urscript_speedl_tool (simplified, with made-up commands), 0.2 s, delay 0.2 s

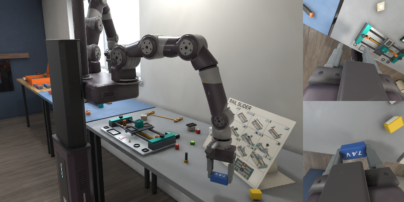R 249 491 798, 2 100 -1, 86 -2 -51, 63. L -254 210 1633, 0 100 0, 85 0 -53, 56. Base. Camera 567, 0 24 97, 100 1 0

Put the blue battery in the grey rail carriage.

right: speedl(in_tool([0.159, -0.211, -0.021, 0.00, 0.00, -0.89]), a=5)
right: rq_move(111)
left: speedl(in_tool([0.000, 0.002, 0.000, 0.00, 0.00, 0.00]), a=5)
left: rq_move(104)
set_base([0.000, 0.000, 0.00])
